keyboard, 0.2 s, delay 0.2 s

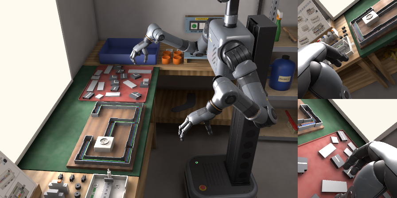R -88 839 1767, -1 100 0, -98 -1 -19, 50, tips 17 14 123, 27 80 124, 6 80 125, -13 40 67. L 167 791 962, 0 100 0, 100 0 3, 96, tips 17 13 122, 29 -106 123, 6 -107 125, -18 -107 121. Base. Camera 1839, -2 54 84, 100 4 0

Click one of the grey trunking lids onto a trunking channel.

B 0 0 -0.1
